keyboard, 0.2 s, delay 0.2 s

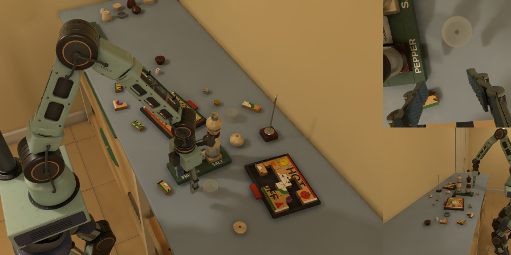R -15 1052 784, 2 100 5, 57 3 -82, 68. Base. Camera 1135, 0 72 70, 100 0 0

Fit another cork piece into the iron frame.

> a23 f2 w9 k1 q2
